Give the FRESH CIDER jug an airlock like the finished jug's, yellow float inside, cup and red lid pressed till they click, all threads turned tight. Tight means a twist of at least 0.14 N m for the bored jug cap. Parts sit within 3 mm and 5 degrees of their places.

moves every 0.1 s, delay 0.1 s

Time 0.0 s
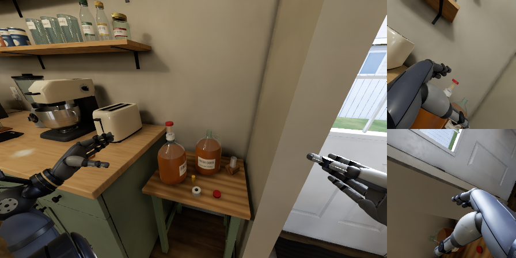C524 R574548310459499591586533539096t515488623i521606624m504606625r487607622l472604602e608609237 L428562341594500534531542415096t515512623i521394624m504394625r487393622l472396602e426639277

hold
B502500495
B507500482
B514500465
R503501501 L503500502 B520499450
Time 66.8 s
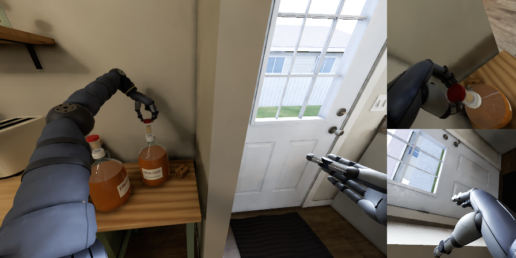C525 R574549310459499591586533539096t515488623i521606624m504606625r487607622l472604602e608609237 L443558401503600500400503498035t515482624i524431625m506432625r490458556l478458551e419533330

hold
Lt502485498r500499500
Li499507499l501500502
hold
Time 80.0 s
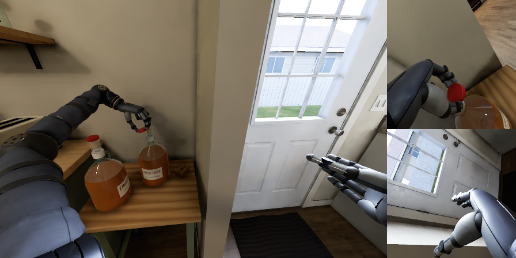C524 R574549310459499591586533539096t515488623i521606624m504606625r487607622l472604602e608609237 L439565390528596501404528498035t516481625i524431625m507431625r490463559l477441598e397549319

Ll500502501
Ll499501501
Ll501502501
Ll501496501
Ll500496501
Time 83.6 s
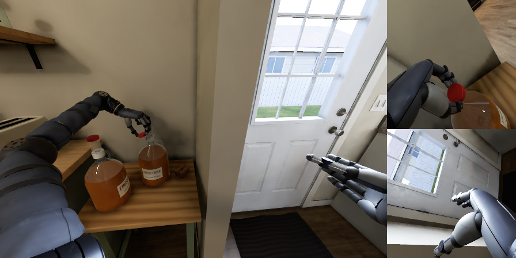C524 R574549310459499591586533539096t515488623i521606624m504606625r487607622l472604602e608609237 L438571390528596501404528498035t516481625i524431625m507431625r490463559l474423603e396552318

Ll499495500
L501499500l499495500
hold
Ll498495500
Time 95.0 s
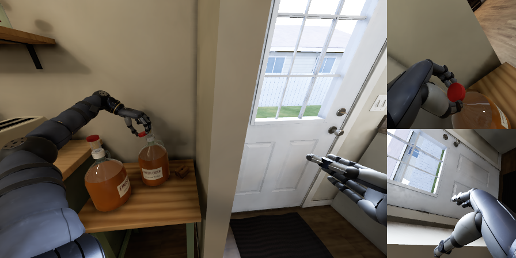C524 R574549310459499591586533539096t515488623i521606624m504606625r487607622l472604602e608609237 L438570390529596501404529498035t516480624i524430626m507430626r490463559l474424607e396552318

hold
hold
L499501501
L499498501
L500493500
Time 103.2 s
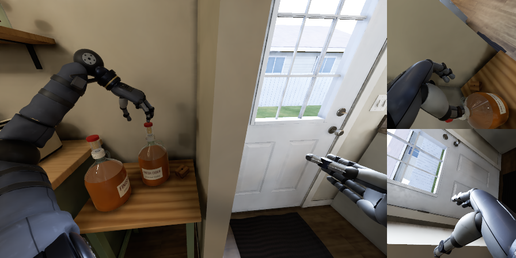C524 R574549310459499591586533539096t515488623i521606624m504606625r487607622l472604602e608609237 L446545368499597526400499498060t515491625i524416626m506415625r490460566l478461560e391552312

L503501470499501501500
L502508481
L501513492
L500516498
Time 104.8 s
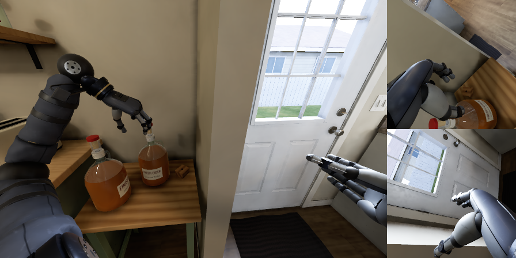C524 R574549310459499591586533539096t515488623i521606624m504606625r487607622l472604602e608610237 L448550354498597526400499498060t515491625i524416626m506415625r490460566l479461560e390565312

done
